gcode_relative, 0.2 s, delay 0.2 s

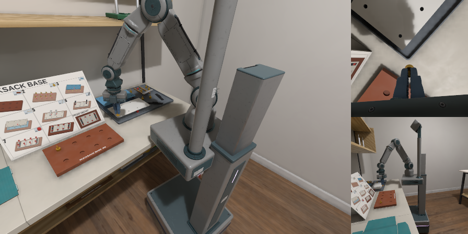R 396 295 93, 0 0 -100, -57 -82 0, 4. Base. Camera -375 513 593, 64 -53 -56, -59 -80 8

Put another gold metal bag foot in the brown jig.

G91 G1 X-13.7 Y54.7 Z0.2 A-0.1 B0.2 C-0.3 S0.3
